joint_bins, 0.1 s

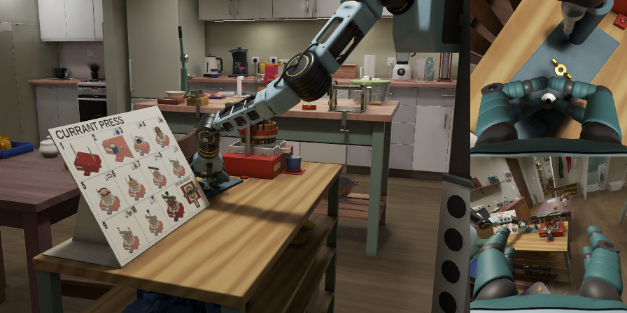R joints -34 20 61 140 -57 87 -130, 306 -287 455, 51 84 -20, 81 -54 -23, 112, tips 19 -66 131, 19 66 131, -19 66 131, -19 -66 131. L joints -3 39 12 53 78 -48 21, 426 535 21, 52 -15 -84, -27 -96 0, 0, tips 19 6 108, 19 -7 108, -19 -15 110, -19 14 110. Torso joints 866. Base. Camera -928 1065 424, 89 -41 -21, -42 -91 0

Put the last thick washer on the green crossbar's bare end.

128 128 128 128 128 128 128 255 128 128 128 128 128 128 128 128 128 128 128 128 109 132 135 157 123 129 150 1 128 128 128 128 128 128 128 128 128 128 128 128 128 128 128 128
